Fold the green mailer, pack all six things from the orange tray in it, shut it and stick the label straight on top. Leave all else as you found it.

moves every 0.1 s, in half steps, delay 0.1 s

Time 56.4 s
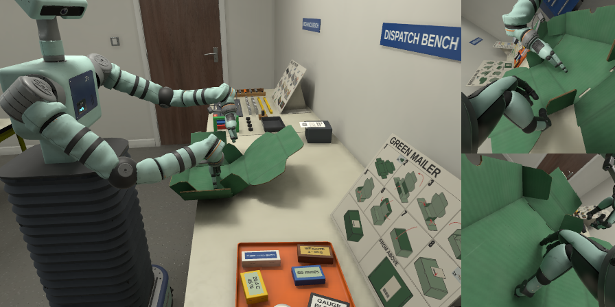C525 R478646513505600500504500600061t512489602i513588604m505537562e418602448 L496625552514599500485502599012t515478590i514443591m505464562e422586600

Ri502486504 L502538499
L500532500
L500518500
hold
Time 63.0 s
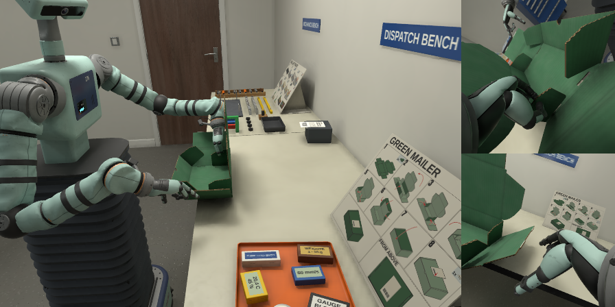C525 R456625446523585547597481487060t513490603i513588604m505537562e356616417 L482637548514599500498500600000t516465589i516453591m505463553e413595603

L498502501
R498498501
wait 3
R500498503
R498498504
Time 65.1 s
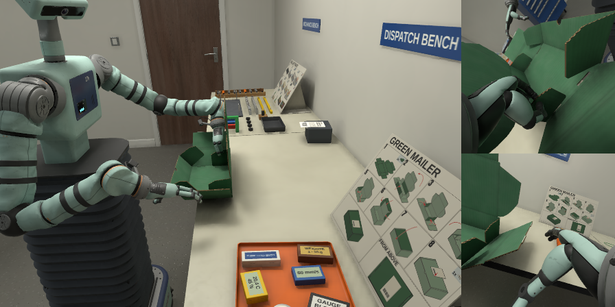C525 R455627447524585546597482482081t513469589i517610590m503610591e353618422 L482637548514599501498500600000t516465589i516453591m505463553e413595603

R483536533499502498500 L501498502
R483536541498504497500 L501496502
R487528543 L501496502
R492518539 L501496502
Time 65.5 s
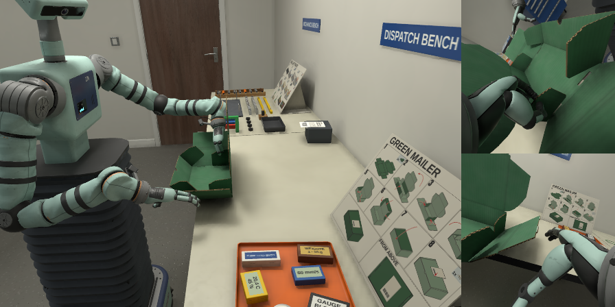C525 R452634453527585545596480479081t513469589i517610590m503610591e347621431 L482636548514599501498500600000t516465589i516453591m505463553e414595603

R496510524
R497502510
hold
hold
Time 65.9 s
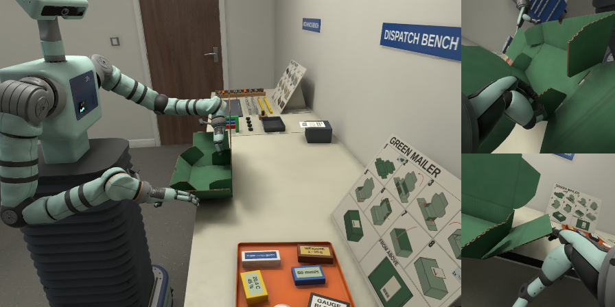C525 R451637459528585545596480479081t513469589i517610590m503610591e345622436 L483636548514599501498500600000t516465590i516453591m505463553e414595603

hold
Lt503482487i504518487
R496494508499500493500 Lt502486490i503515490m500499499
R492486526497502480500e475498517 Lt501490493i502511493
R490480543494502472500e466496518 Lt501489492i502512492
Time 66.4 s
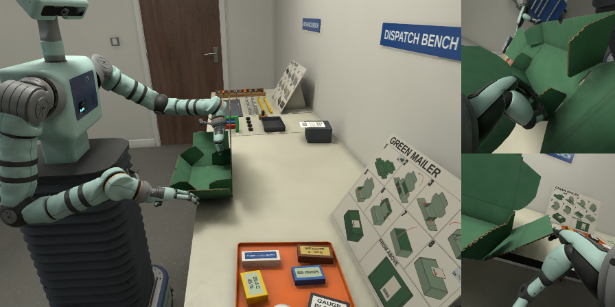C525 R451637460531584544595476479081t513469589i517610590m503610591e344622437 L483636548514599501498500600000t516465590i516453591m505462553e414595603

R490480553492502471500e467494520 Lt501487491i502514491
R490482556494502472500e474496522 Lt502485489i502515489
R491486557496502478500e481498525 Lt501488492i501512492
R494490558496502485500e492502526 Lt501492495i501509495
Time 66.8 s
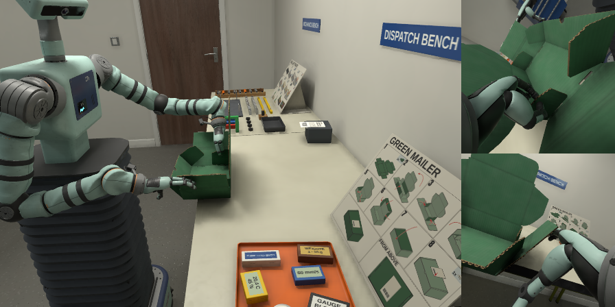C525 R450633472549578539587456479081t513469589i517610589m503610591e338621442 L482636548514599501498500600000t516465589i516454591m505462552e414594603

R495494559498502491500e500502526
R496496556e504504522 Lt501491494i501510494
R498498550e509504518 Lt501488493i501511493
R498500537i501500501e510504513 L497502500t501490494i501509494
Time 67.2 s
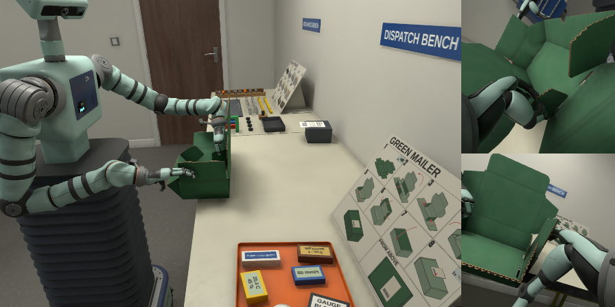C525 R449632484554575538584451478081t513469589i517610589m503610591e337621448 L483636548514599501498500600000t516465589i516454591m505462552e414594603

Re508502504 L496510501500502500500t502488493i502511493
R500498503 L496518501500504500500t503486491i503513491
R500498500501498502500i501498501 L496522501500504500500t503484490i504515490
L496524501t503483488i504517488
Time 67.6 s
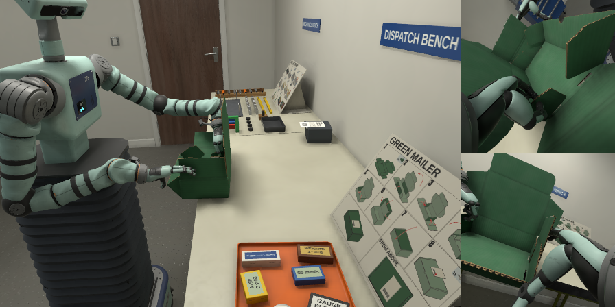C525 R449632488554575538584451478081t513469589i517611589m503610591e338622449 L482637548514599500500500600000t516465589i516453591m505462552e414595602

Lt503481487i504519487
Lm500501501
Ri501499501
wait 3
R503498500i501498502
R503500500
hold
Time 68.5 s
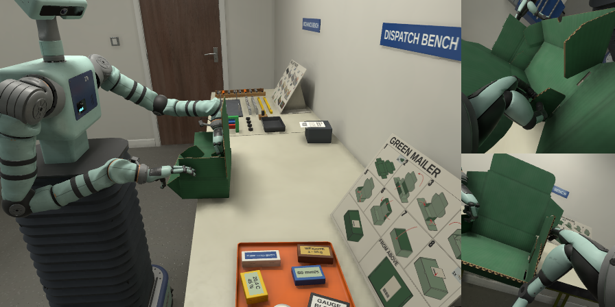C525 R449632487553575539585451478081t513469589i518610590m503610591e338622449 L482638548514599500500500600000t516466589i516453590m505462552e414595602

hold
R505498506498504494500t500502501i501495503m500497502
R508496514496506488500t500508506i500491507m500492506e493500533
R511492511495504491500t500509508i500487509m500488509e502502519
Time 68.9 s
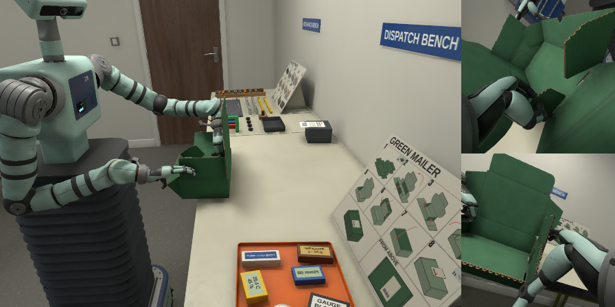C525 R450632488557574537582448477081t513469590i518608591m503609592e338622451 L482638548514599500500500600000t516466589i516453590m505462552e414595602

R514490505498504497500t500501502i500488509m500488509e511504501
R516490501t500495496i501486509m500488508e518504494
R516490501i501486508m500488506e521506491
R516488501500502503500t500498498i502490505m500494502e523506490
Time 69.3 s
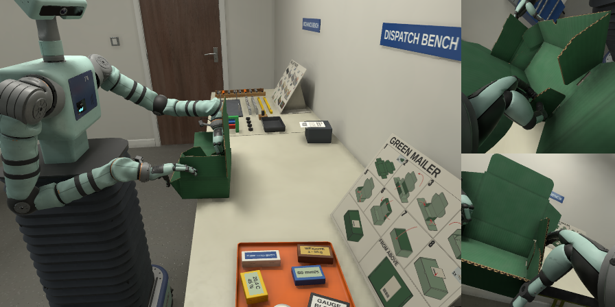C525 R452630488560572534580445476081t513471592i516597600m503595603e339622453 L482638548514599500500500600000t516466589i516453590m505462552e414595602

R517490502t500506503i501495501m500501498e524506492
R517492502499504498500t500507505i502497501m500502499e516504498 L497520502501502502500
R514496502497504492500t500507505i502499500e505502506
R511498504496506488500t500505504i502499500m500499501e500500513
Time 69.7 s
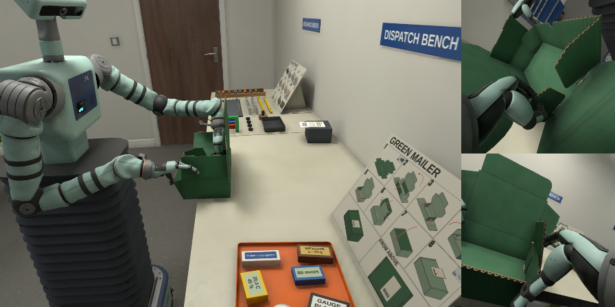C525 R455628488562572532579444473081t513474594i516588605m503593603e343623452 L482638548514599500501500600000t516466589i516453590m505462552e414595602

R511498504496506488500t500505503i502499500m500497501
R511498504494506489500t500506503i502499501m500496502
R508500504494506489500t500505503i502499501m500496502e497498520
R506500505t500505502m500496501e501500507
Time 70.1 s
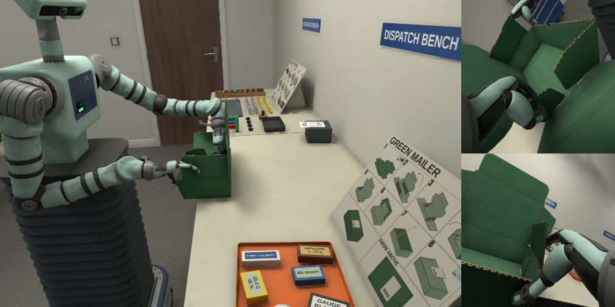C525 R457627488569567527572437471081t513480598i516584606m503590604e342623456 L482638548514599500501500600000t516466589i516454590m505462552e414595602

Rt500505503i502497501m500496501e502502503 L497518500
hold
Rt500504502
Rt500504501i502497501m500498500
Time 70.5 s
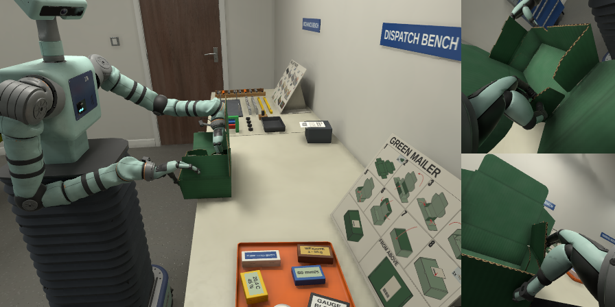C525 R457628488571566526571435471081t512484600i516583606m503586606e342623458 L482638548514599500501500600000t516466589i516454590m505462552e414595602

Rt500505502i502496501m500497500
hold
hold
Rt500505501i502495500m500498500
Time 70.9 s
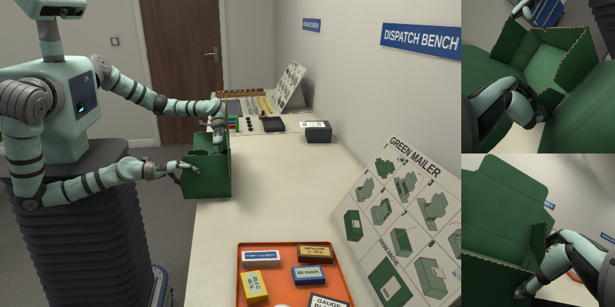C525 R457628488571566526571435471081t512486601i516583606m503583606e342623458 L482638548514599500501500600000t516466589i516454590m505462552e414595602

R505498504497490500500t500505501
R509498505493474498500i502494500m500498500
R513496507490462497500
R513496510486458501500
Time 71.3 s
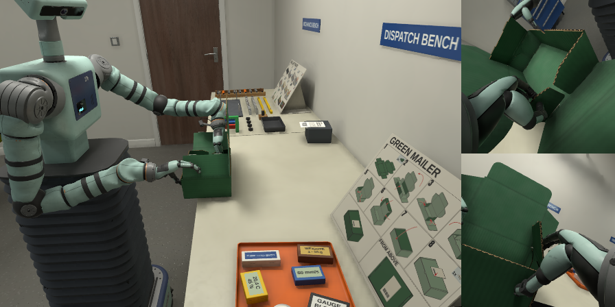C525 R458627489568566532573434482080t514489602i516581605m503581606e345624450 L482638548514599500501500600000t516466589i516454590m505462552e414595602

R514498515480460510500
R513502517475466520500t496503501i503497501
R513504520468472524500
R512504519466478528500t499504501i502496500m500498499
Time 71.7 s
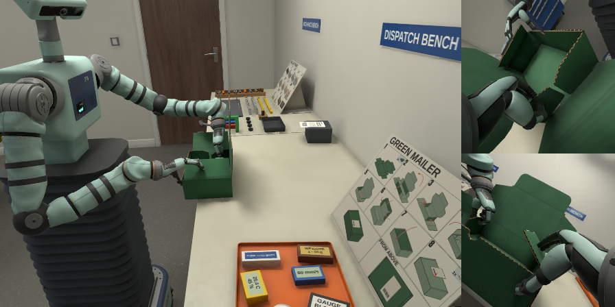C525 R460628492553577537579440511079t513489602i516580606m503581606e363620425 L482638548514599500501500600000t516466589i516454590m505462552e414595602

R511506517465482530500t500505501e601464467
R509510515464488533500i501496500m500498500e594470491
R509512511466494534500t500506502i501493500m500493500
R509512511468496534500t500509503i500492500m501491501
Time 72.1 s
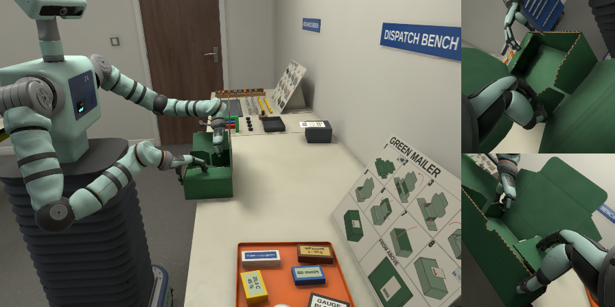C525 R461630494531593520588464531074t513491603i517576606m503580605e383613418 L482638548514599500501500600000t516466589i516454590m505462552e414595602

R508510507476498528500t500510503i500493500
Rt500511503i500495500m500492500
R501502502495500506500t500507502i500498500
Rt500505501i500500499m500495500
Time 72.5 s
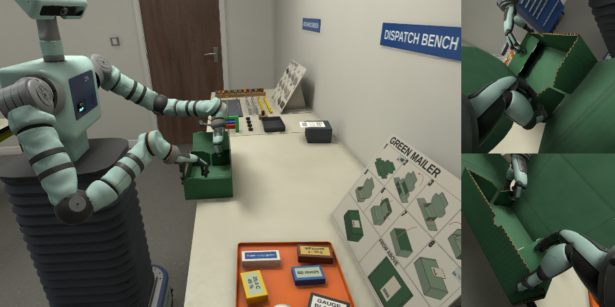C525 R461632495517598507591481536065t512494605i518568606m504576605e393612423 L482637548514599500501500600000t516466589i516454590m505462552e414595602

Rt501504501i500502500m500496500
Rt501503501m500497500
R504502495498494504500t500502500i500504500m500499500
R502508486496482511500t500497499i500512499m500507500
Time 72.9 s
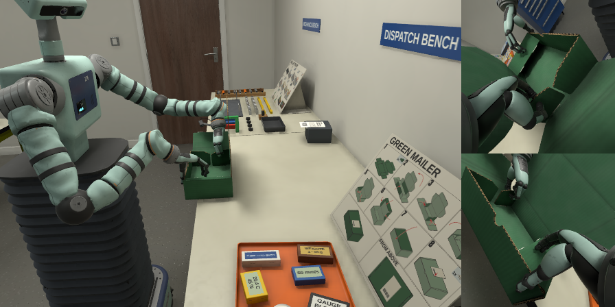C525 R461632495516598507591482537066t512494605i518569605m504575605e393612423 L482637548514599500501500600000t516466589i516454590m505462552e414595602

R503510478494472515500t500492496i500522497m500517498
R503508475494464512500t499489495i500523495m499518498
R506506478496462505500t499490495m499518496
R508504484498462504500t499493496m498512496
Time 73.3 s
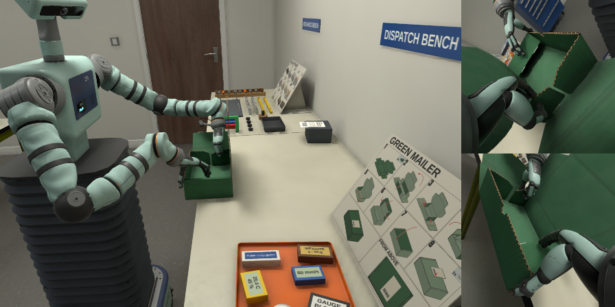C525 R461634491508600505582490557081t513486601i518591602m504592603e398605416 L482638548514599500501500600000t516466589i516454590m505462552e414595602

R509502485498462504500m499508497
R510500487498464504500t500499500m499504499
R508498491500474503500t502501501m499501500
R504498495500488503500m499498501
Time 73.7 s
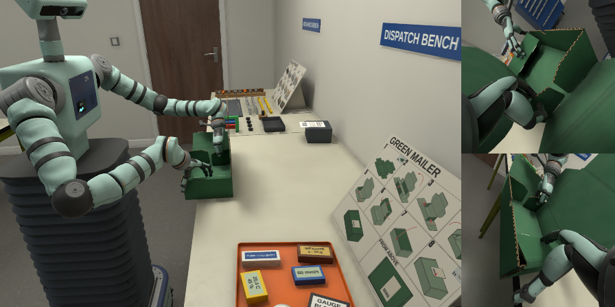C525 R463634488505600506563492577081t513481599i518595600m503602599e402597410 L482638548514599500501500600000t516466589i516454590m505462552e414595602

Rt500501500m500497501
Rt499501500m500496502
Rm500494502
R504498502498494501500t499503502i500497502m500492504
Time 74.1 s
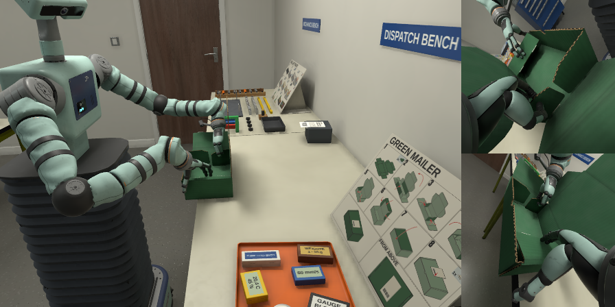C525 R463634488504600506561493579081t513483599i518596600m503602600e403595409 L482638548514599500501500600000t516466589i516454590m505462552e414595602

R514496502498480501500t500508505i500491505m500486506
R521496501497468502500t500509505i500490505m501485505
R524498502494464502500t500509503i500488503m500486503
R524498504496464501500t500511502i500489501m500487501
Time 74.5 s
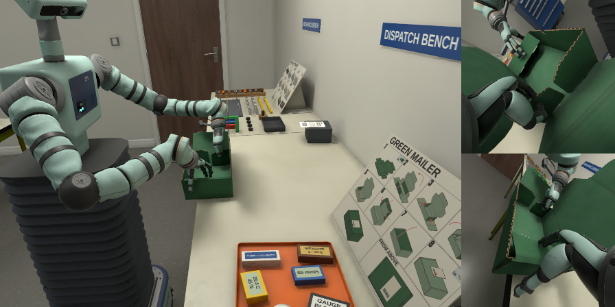C525 R466634488502600505546495588081t513490603i518588605m503591604e408592409 L482638548514599500501500600000t516466589i516454590m505462552e414595602

R522498508497464502500t500510501i500495500m500489501
R522500508495464504500t500505500i500495500m500501500
R522502508494466502500t500501500
R517502509496470501500t500502500
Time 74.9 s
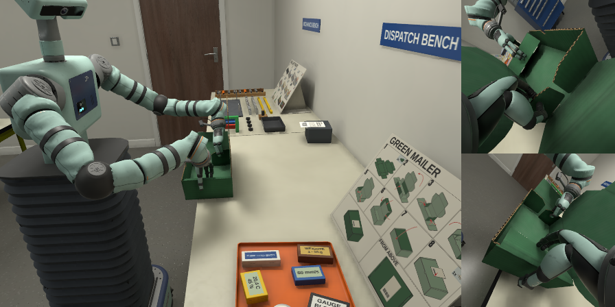C525 R471634490500600502520498598069t513500605i518579605m504583605e416588414 L482638548514599500501500600000t516466589i516454590m505462552e414595602

R512500509497476500500t500507501i500496501m500495501
R508500507497486500500m500493501
Rm500494500
Rt500503500m500497500
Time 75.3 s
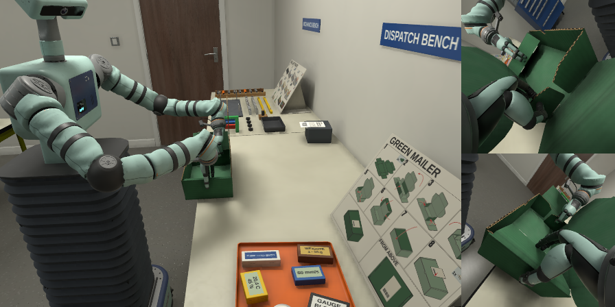C525 R473634491500600500505500600060t513505605i518575606m504581606e420587420 L482638548514599500501500600000t516466589i516454590m505462552e414595602

R500500500500500500500i500498500
Rt500502500m500499500
Ri500497500m500498500
R503502500t500502500
R507508499500498500500
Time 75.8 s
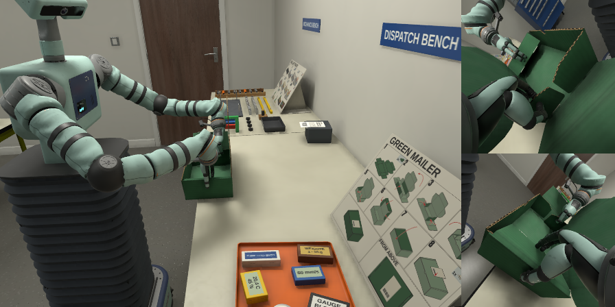C525 R473634491500600500505500600057t513507605i518574606m504578606e420587420 L482638548514599500501500600000t516466589i516454590m505462552e414595602

R508512501497496500500i499497500m500499500
R506512501t500502500m500499500
R503512500496500501500m500498500
R502510499494500499500t500503500i500498500
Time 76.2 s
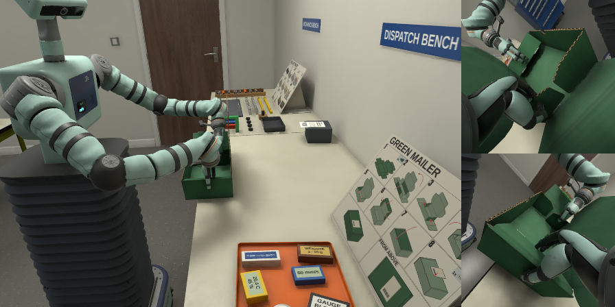C525 R474636491500600499503501600054t513508605i518573606m504577606e421587422 L482638548514599500501500600000t516466589i516454590m505462552e414595602

R502510499494500499500i500498500
R502512499493500501500t500503499i500497499m500498499
R502512499490500500500
R500510497490500500500t500504499i500496500m500497500
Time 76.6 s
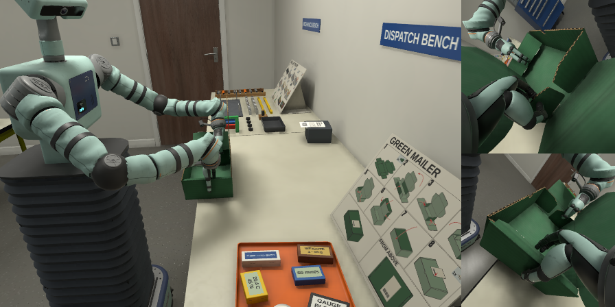C525 R475639491499600494503506600050t513510605i518570605m504575605e422587423 L482638548514599500501500600000t516466589i516454590m505462552e414595602

R500508497490502500500t500505499i500495500m500496500
R500510497493500501500t500505499i500494500m500495500
R499510496494500499500t500505500i500495500
R499508496496500501500t500505500i500495500m500496500
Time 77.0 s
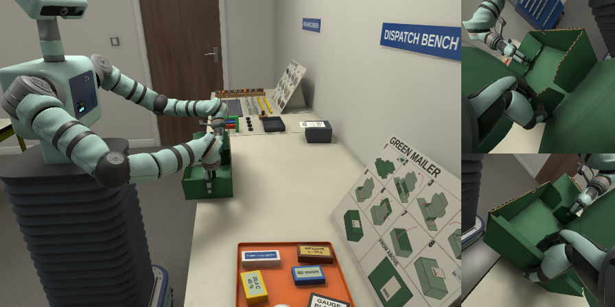C525 R475641490499599488503512599041t513514604i518566605m504570605e423587424 L482638548514599500501500600000t516466589i516454590m505462552e414595602

R500506497496500501500t500505500m500496500
R500506497t500505500i500496500
R499506496t500506500i500495500m500496500
R501506494t500507499i500494499
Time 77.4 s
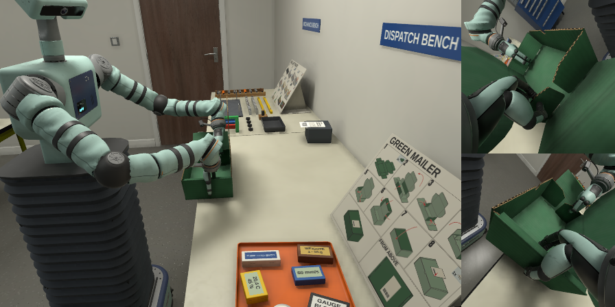C525 R475642489499599486503514599034t513518604i518562605m504566605e423587424 L482638548514599500501500600000t516466589i516454590m505462552e414595602

R502506496t500507499i500494499m500496500
R500506497t500507499i500494499m500496500
R500504497
R500504497t500506499i500495500
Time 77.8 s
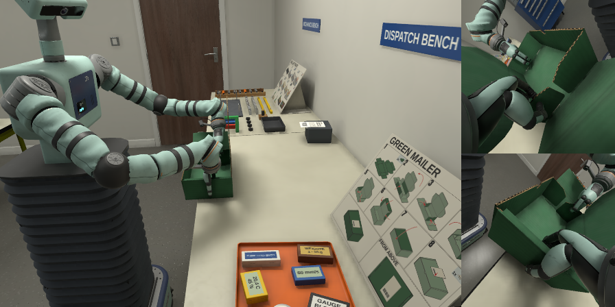C525 R475643488499599486503514599025t513522604i518558605m504562605e423587424 L482638548514599500501500600000t516466589i516454590m505462552e414595602

R499504496t500508498i500493499m500497499
R499504496503500500500t500509498i499492499m500496500
R500502497507500499500t501509498i499492498m500496499
R500500497510500500500t501510497i500492498m500496499
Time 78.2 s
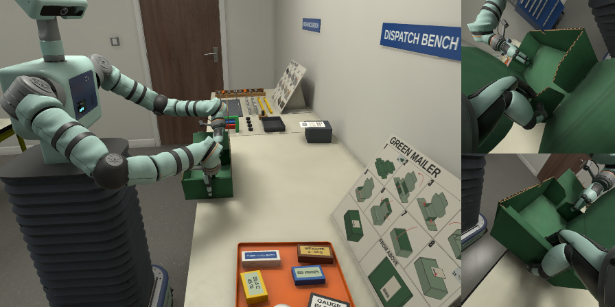C525 R475644487499599487503513599017t513526603i517554605m504558605e422588423 L482638548514599500501500600000t516466589i516454590m505462552e414595602

R500498497510500500500t501511497i500493498m500496499
Rt501511497i500492498
Rt501511497i500492498m500497500
Rt501512497i500492498m500497500
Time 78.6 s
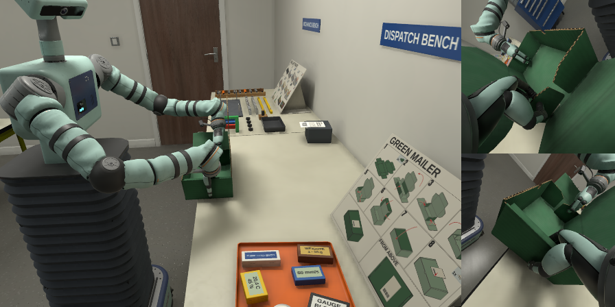C525 R475644486500600493503507600009t514530603i518550604m504554603e420589422 L482638548514599500501500600000t516466589i516454591m505462552e414595602

Rt501513495i500492497m500497499
R501498504503500500500t501515494i499492497m500496499
R500498503507500499500t501516494i499491497
R500498503510500500500t501516494i499490497m500497500
